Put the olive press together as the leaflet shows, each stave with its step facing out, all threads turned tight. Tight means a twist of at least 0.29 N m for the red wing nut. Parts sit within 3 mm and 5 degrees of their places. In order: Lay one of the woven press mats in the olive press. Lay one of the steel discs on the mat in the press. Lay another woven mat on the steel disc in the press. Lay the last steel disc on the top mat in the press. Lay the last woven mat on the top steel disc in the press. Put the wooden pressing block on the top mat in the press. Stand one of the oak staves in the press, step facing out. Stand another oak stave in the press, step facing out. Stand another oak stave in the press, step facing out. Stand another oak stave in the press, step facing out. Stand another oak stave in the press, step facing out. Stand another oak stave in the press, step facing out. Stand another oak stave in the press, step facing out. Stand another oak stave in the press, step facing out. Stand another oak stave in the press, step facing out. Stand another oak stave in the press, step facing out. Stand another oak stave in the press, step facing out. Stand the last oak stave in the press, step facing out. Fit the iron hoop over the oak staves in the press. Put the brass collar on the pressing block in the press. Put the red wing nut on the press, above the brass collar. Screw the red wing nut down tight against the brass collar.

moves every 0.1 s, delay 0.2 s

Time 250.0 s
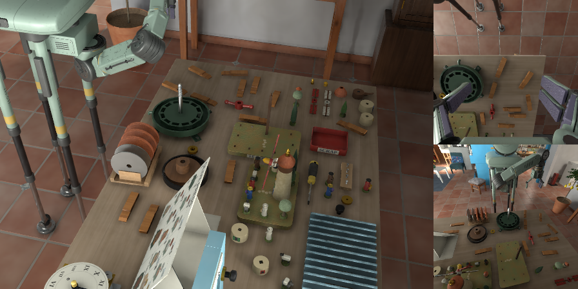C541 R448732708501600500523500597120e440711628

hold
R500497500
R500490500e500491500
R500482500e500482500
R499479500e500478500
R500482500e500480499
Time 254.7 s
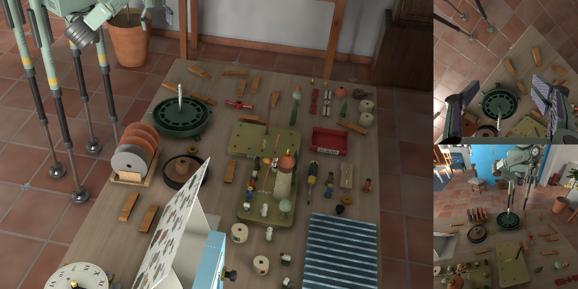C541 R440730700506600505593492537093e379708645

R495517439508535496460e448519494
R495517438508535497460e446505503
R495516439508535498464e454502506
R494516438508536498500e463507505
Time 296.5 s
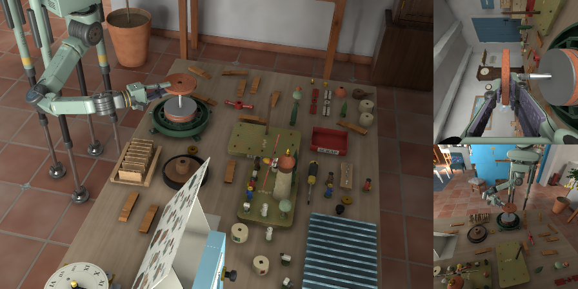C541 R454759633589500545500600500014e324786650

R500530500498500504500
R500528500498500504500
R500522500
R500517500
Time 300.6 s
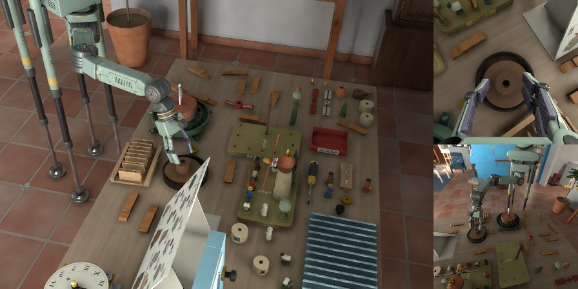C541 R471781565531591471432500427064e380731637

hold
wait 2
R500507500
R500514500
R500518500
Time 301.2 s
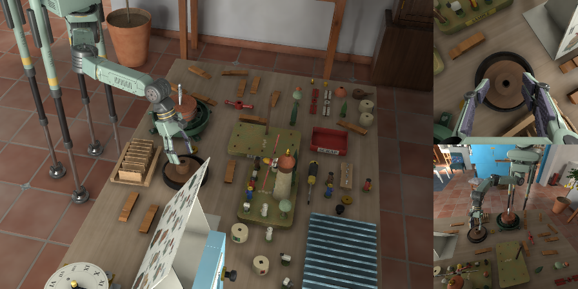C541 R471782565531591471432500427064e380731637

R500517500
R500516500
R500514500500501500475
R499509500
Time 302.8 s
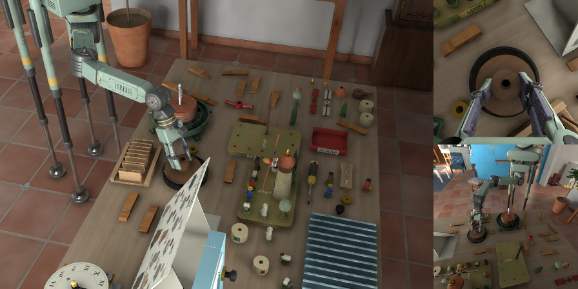C541 R470785566531591472432500427049e378731637

R494455541504482500500
R495460546505479499500
R496461550506476498500
R497464550506475497500
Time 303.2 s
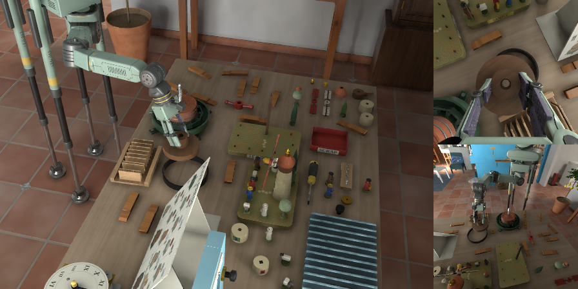C541 R469768577535592480445502416049e371724638

R498465552505474496500
R498467552503474496500
R497469553500475497500
R497472554497475498500
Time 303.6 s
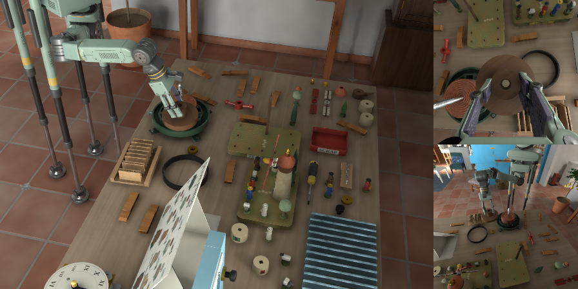C541 R467752599542591501479510403049e363719638

R498476556496474498500
R499485556495473499500
R500495550494475500500
R501506536496481500500
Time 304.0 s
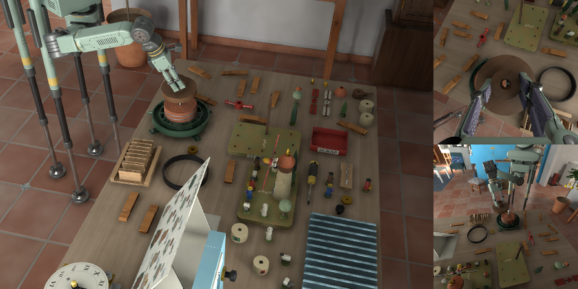C541 R465740623542590513517507402049e358716640

R501513521498489500500
R500511508
hold
R500500500500499499500
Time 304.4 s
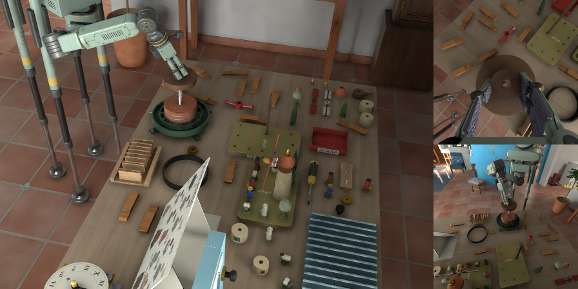C541 R465742639538591518543500410049e358718639

hold
R500499500500500500500
R499500500
R500505500500500501500
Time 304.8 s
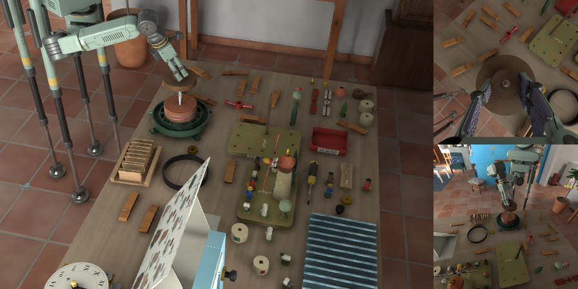C541 R465743639538591519545500411049e358718639

R500510499501499501500
R500512500
R500513500e497503499
R500517500
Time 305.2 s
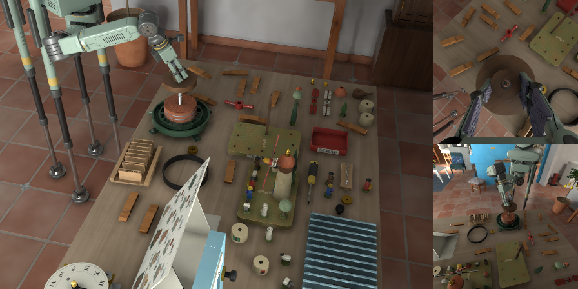C541 R465745639537591519545501411049e358719638

R500522500
R500528500
R500530500
R500528499
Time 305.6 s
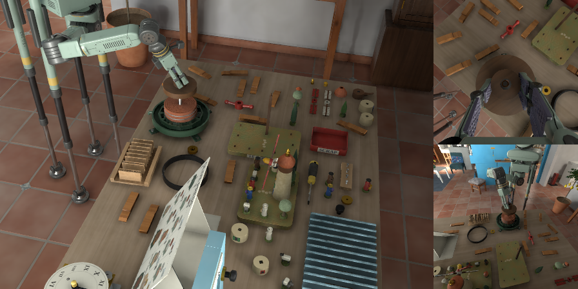C541 R465753639537591520546501411049e356722638

R500524499
R500519499
R500513500
R500506500
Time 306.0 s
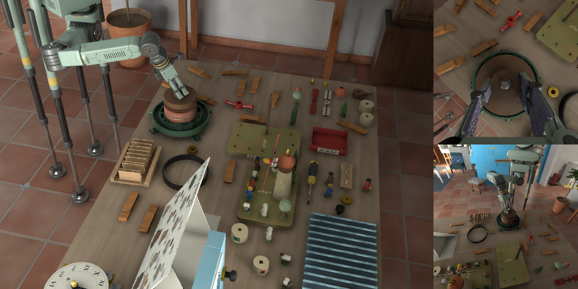C541 R465766639537591520546501411049e354729636

hold
hold
R500500499500500501513
hold
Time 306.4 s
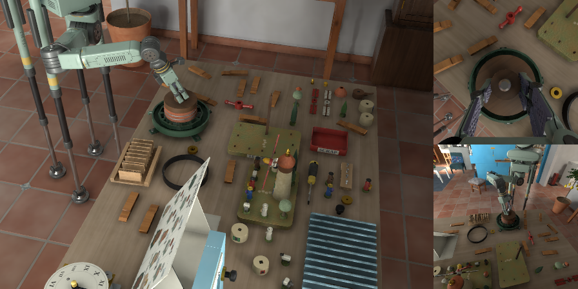C541 R465769639537591519546500411049e354730636

hold
R500500501
hold
hold
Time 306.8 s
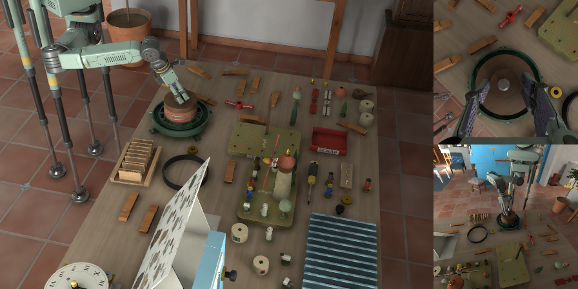C541 R465769639536591519546501411062e354730636

R500493500
R500480500
R500467500
R500458500
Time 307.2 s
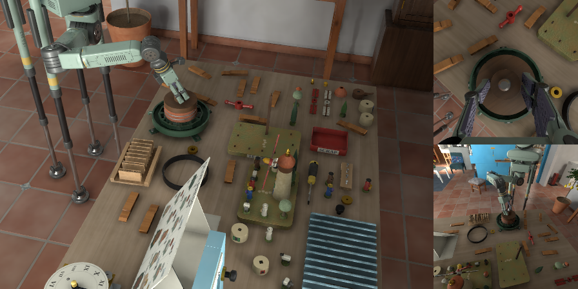C541 R465768639536591519546501411062e354729636

R503458503499498500500
R508466508497493499500
R517483519493484499474
R527506531489473498500
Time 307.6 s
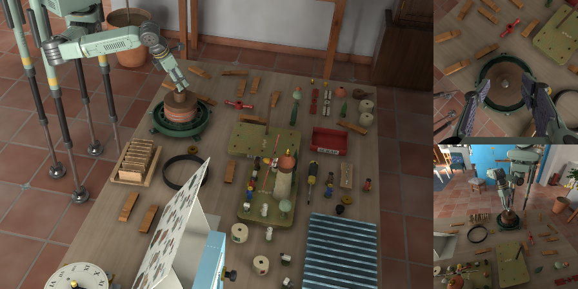C541 R465751639536591519546500411062e357721638

R534520540486466498500
R534524541486465497500
R534524543486464497500
R533524544486464497500
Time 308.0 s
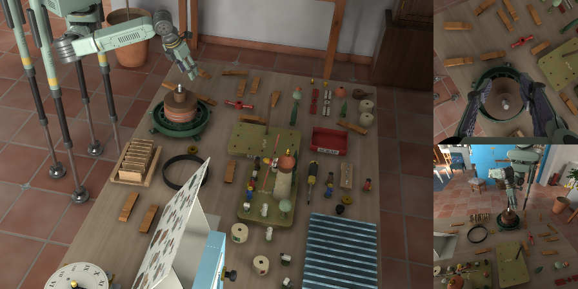C541 R476751652532593518574487434052e370721638

R532523544486464497500
R530522543487464497500
R529522544488465497500
R528522545487464497500
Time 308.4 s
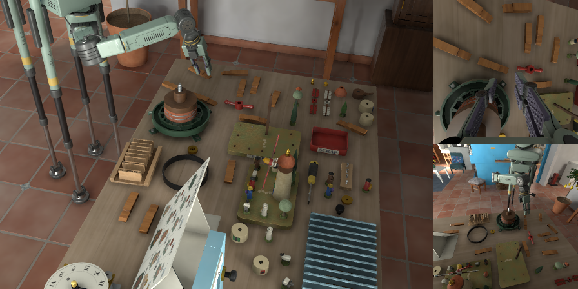C541 R492762674526596513596474495036e393725643

R528522546487463497500
R527521545487464497500
R526521546487464497500
R525522548487463497500
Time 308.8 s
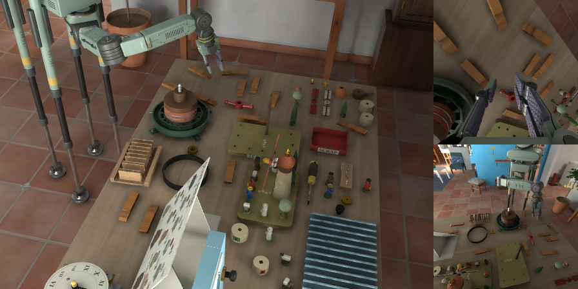C541 R503772693524597509583475550036e410728651

R524521547488464498500
R522520547488464498500
R520520544489467498500
R518522539490470497500
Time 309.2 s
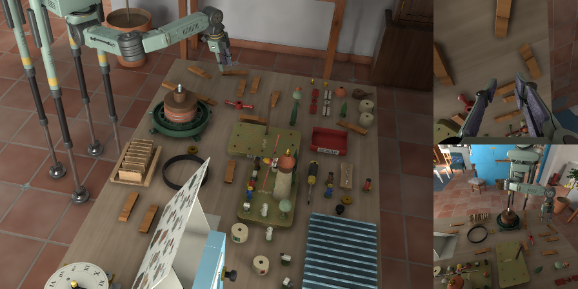C541 R513780712523597504548485586036e423730661

R513522528492478498500
R506523515496488499500
R502518506499495499500
hold
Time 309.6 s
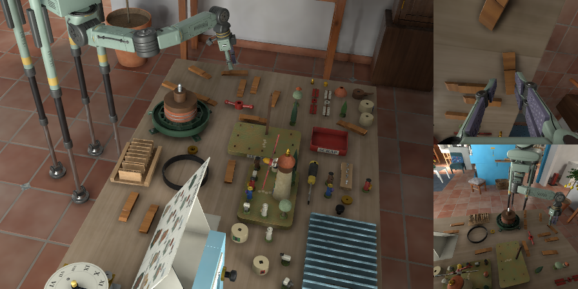C541 R520790728525597499507499600036e434733673

R500501500
R500500500500500500500
hold
R500504500
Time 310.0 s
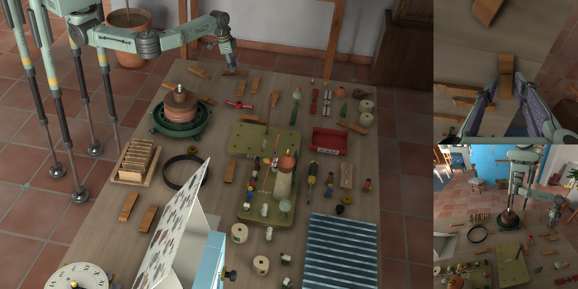C541 R521794730526597500502500600036e434735673

R500512500
R500514500500500500481
R500507500
hold
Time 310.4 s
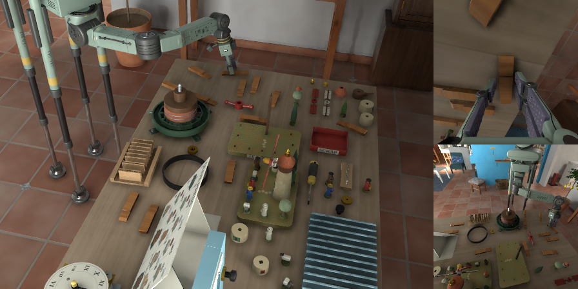C541 R521798730526597500502500600034e435737673

hold
R500500500
hold
hold
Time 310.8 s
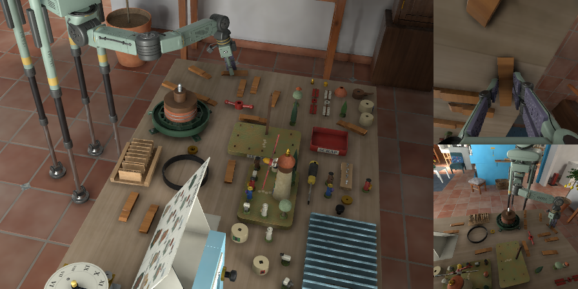C541 R521799730526597500502500600027e435737673

hold
R500493500
R499481499500501500500
R496468494502503501500
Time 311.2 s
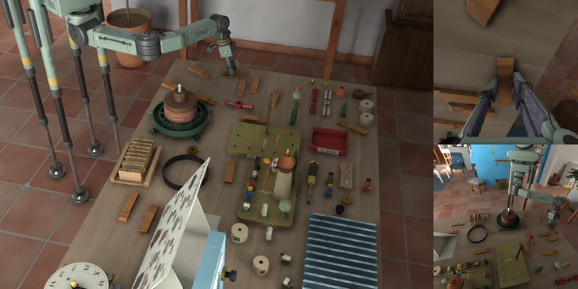C541 R521798730526597500502500600027e435737673

R490459486504506504500
R483455475507511506500
R476458466509515508500
R472463460510517509500
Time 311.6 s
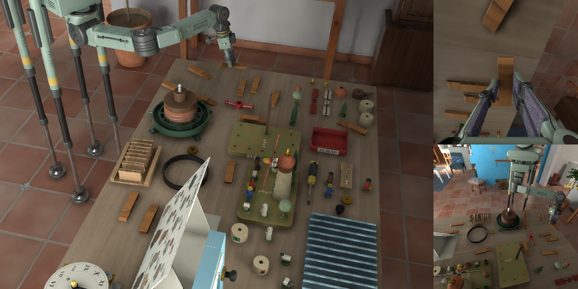C541 R518784726523597502509496600027e432732671

R471464458512519510500
R471466458512519510500
R471468458512520510500
R469469456513521510500
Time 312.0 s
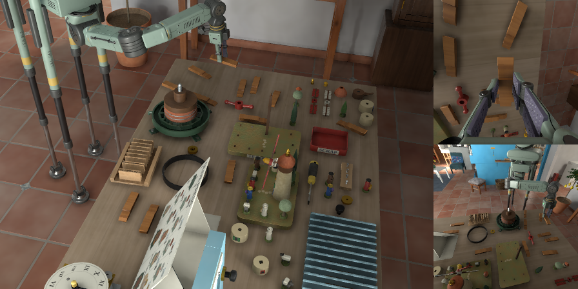C541 R505766707511598515539482591027e419725659

R469471454514522509500
R470473452515523508500
R471475452516523508500
R471477451516523508500
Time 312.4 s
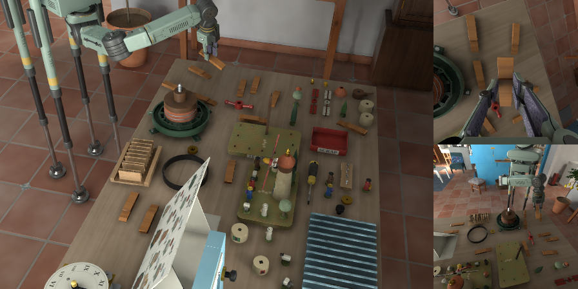C541 R492753687506595532568473568027e405724649

R472478451516522507500
R473477450516523506500
R474477451515522506500
R474478451515521506500e474498493
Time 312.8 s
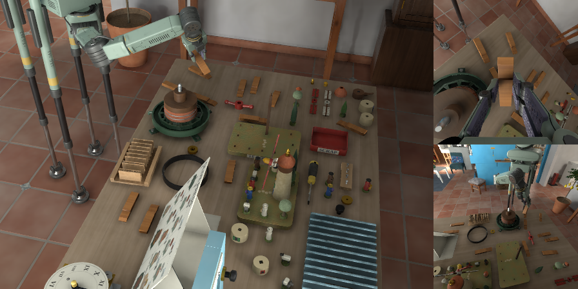C541 R481744668510586549587468538027e394726643

R473478450515521506500
R472482450516521505500
R471487451517522505500
R469498451519523504500
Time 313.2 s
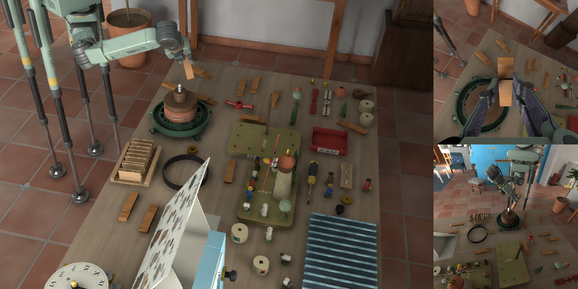C541 R469733643523573564596473496027e380726638

R468512456521523503500
R469528463521522501500
R471540470521521499500e449544494
R475548479519518498500
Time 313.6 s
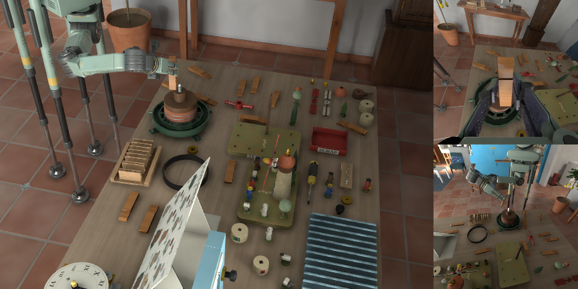C541 R455738624544553572589485457027e364738634

R478553486518515497500
R484550493515511496500
R492542499510508497500
R500534505506505499500
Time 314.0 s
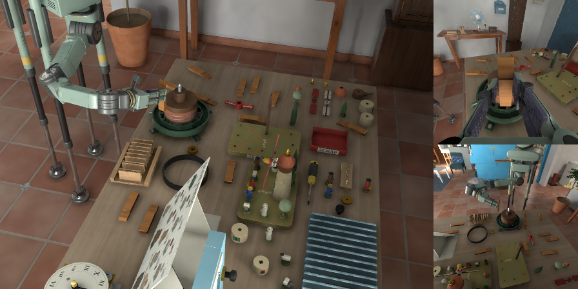C541 R447757617561533572577496436027e349755635

R506524509503502499500
R508515508501501500500
R504506504
hold
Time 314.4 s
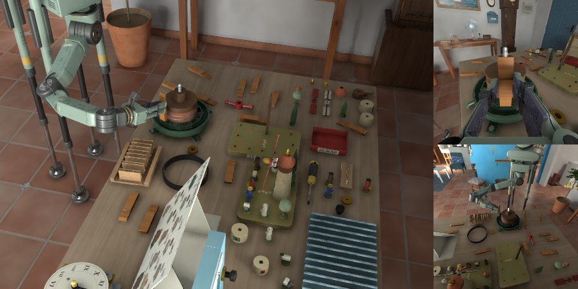C541 R447770619566526570573500432027e342769638

hold
hold
R504502505
R508504508
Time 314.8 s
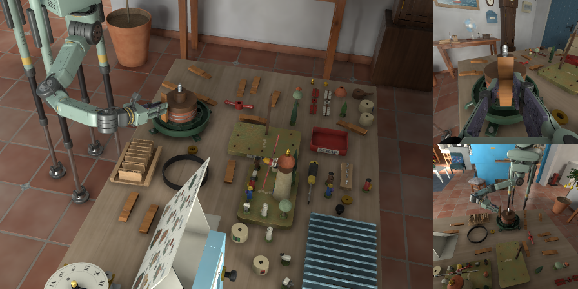C541 R448771620567526570572500431027e342770638

R506506506
R502507502
R500509500
R500511500
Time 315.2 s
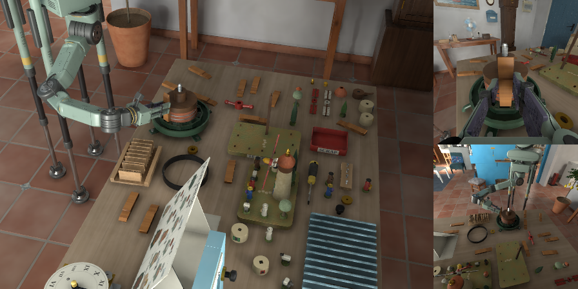C541 R450773622566526570572500431027e342771639

R500512500
R501515500
R501508499
hold
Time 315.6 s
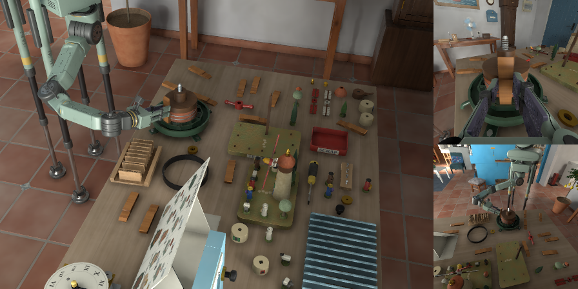C541 R450777622566526570573501431027e342774639

R500501499
hold
R500501499500501500510
R500501499500501500505
hold
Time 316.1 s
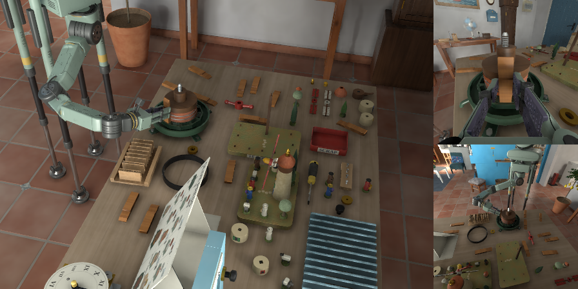C541 R450778623566526570573500431027e342775639

hold
hold
R496497496
R491494491e498492498
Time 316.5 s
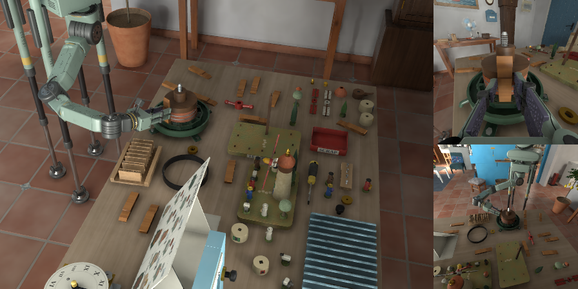C541 R450779622567526570572501431032e342775640

R486488486500500501500e498485496
R484481485501500505504
R489466494505500514500
R494454504508500524500
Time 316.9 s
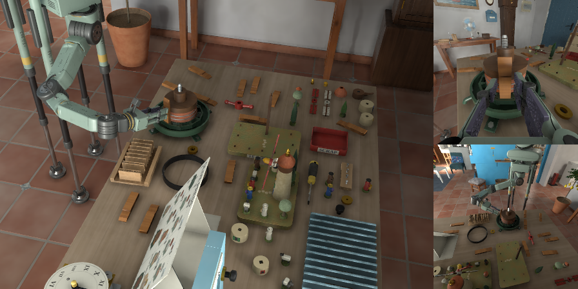C541 R446776619567526570572501431032e341772639

R497452515508500530500
R498456523508500533500
R498465533506500536500
R499477542503500536500e509445504
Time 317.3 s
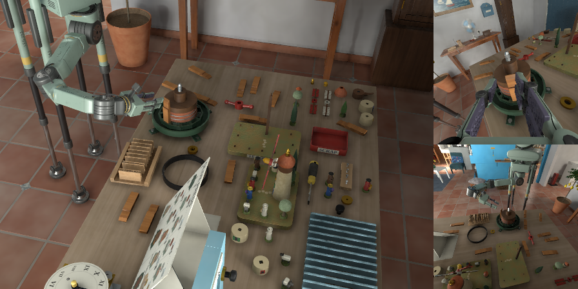C541 R443759619557539572567529432036e343753635

R500487550499500536500
R502496555495501535500
R505504557492504533500
R508509557488506532500e519466509
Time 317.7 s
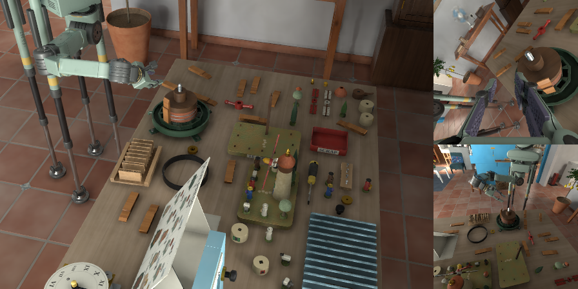C541 R442748637530561573541561432036e347729637

R511514554485509529500e525485503
R515519552482512527500e532491501
R518526548481515524500e537497500
R519531543481517521500e541502500
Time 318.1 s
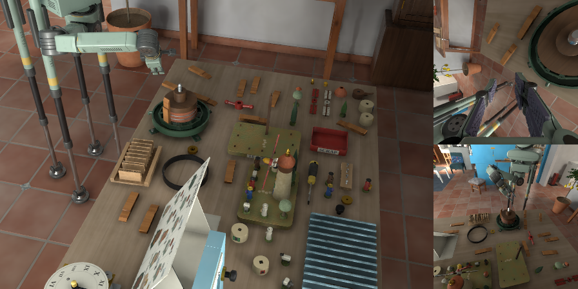C541 R445752665499583555499555417036e359714641

R519538539481519517500e542506501
R518543534482519513500e541512501
R517546532484517510500e540511503
R515547529486516508500e540515504
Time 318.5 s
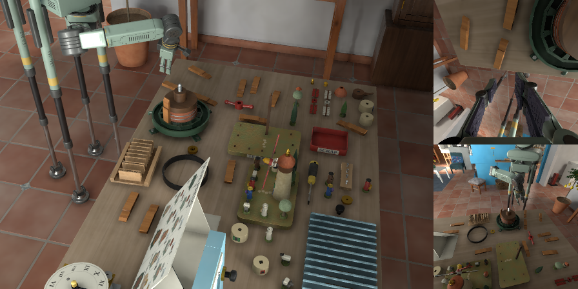C541 R452765681485593534468528409036e373715641

R512542523490513505500e531516503
R508537517493509503500e523511504
R504529509495505501500e514507503
R502521504498503500500
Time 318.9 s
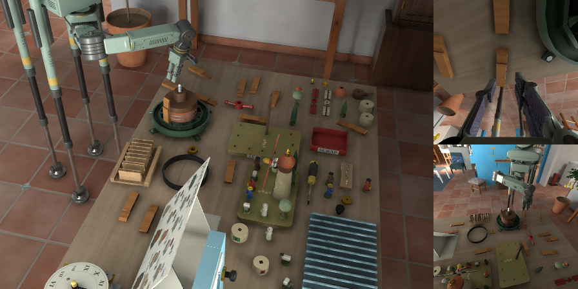C541 R458784694479596518446504416036e390721643

R501512501
R500504500500500500500
hold
hold
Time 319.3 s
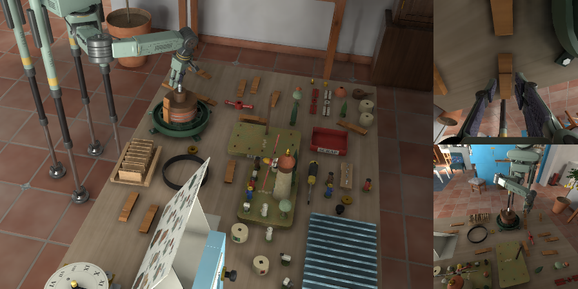C541 R460794696479597515442500419036e394724644

hold
hold
R501509500
R501516500500500500481
R500513500
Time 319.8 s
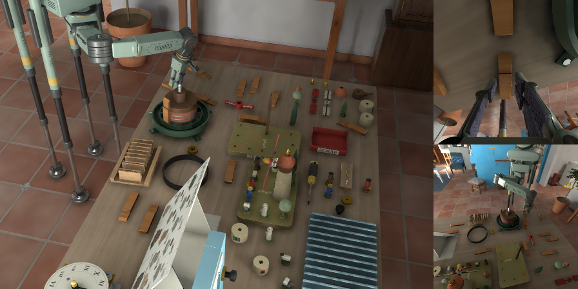C541 R460795696479597515442500419036e394724644

R500504500
hold
hold
hold
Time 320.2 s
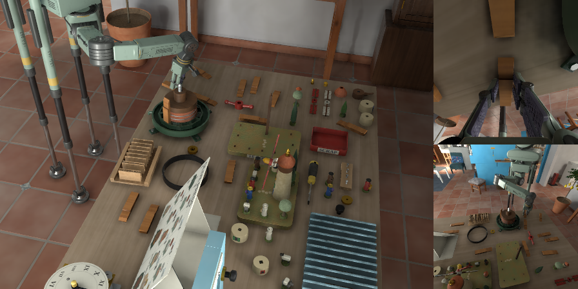C541 R460799696479597515442500419028e395726643

hold
hold
R500498500
R500486499501499500500
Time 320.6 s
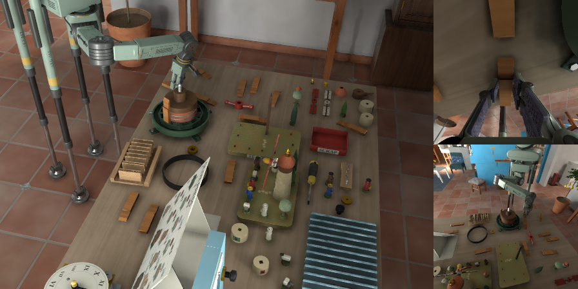C541 R460799696479597515442500419027e395726643

R499472497502498500500
R494459490507496501500
R489452482514492502500
R484449473522487503500
